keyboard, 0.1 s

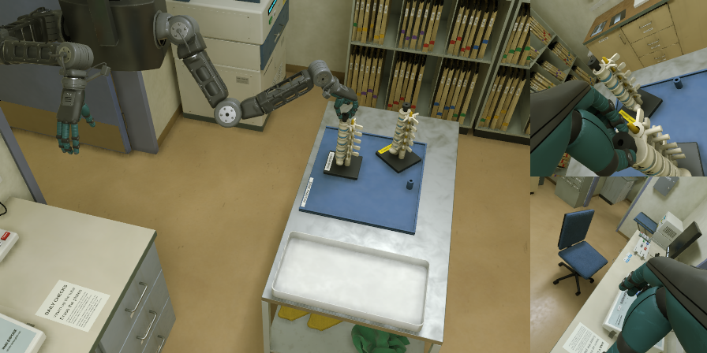R -534 1015 1131, 2 100 -3, -21 -3 -98, 96, tips 15 -12 123, 21 106 124, 4 106 125, -13 107 122. L 274 1320 1573, 0 100 0, -98 0 -20, 20, tips 20 -29 124, 24 -65 126, 6 -63 125, -10 -42 56. Base. Camera 1604, -1 72 69, 100 2 0

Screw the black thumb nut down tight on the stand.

L> e2 x14 thumb -1 0 0
